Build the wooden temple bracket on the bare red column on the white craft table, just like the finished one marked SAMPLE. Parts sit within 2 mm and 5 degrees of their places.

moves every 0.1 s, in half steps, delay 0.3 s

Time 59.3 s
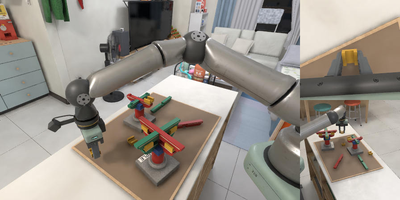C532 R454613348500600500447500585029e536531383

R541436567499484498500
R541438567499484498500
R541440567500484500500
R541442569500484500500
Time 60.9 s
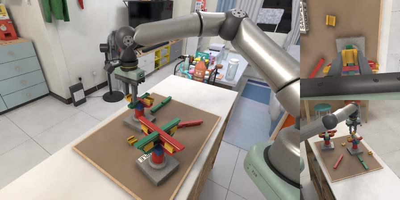C532 R482587394500600499419501559029e571518405

R499502498
R499504498
R500508500
R500508500
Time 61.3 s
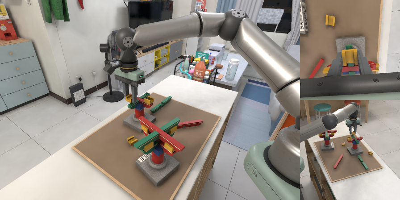C532 R482587394501600500420501559029e571518405

R500508500
R500508500
R500508500
R500508500
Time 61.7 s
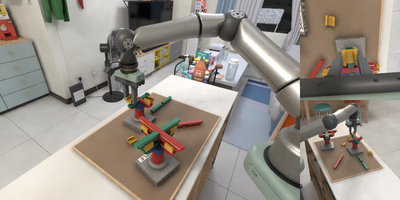C532 R482589394501600499420501559029e571519405

R500506500
hold
hold
R502500499500500500515
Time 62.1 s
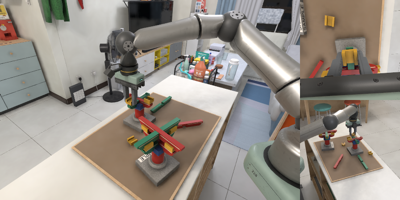C532 R482591394501600500420501559029e570519405

hold
hold
hold
R500496500
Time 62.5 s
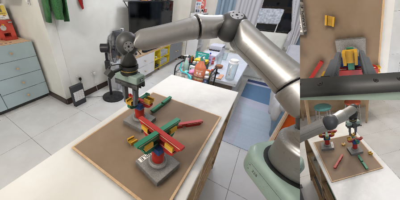C532 R482591394500600500420501559044e571520406

R499478498
R498456495502502499500
R498434486507506495500
R499418474509508491503
R502414464513510490500
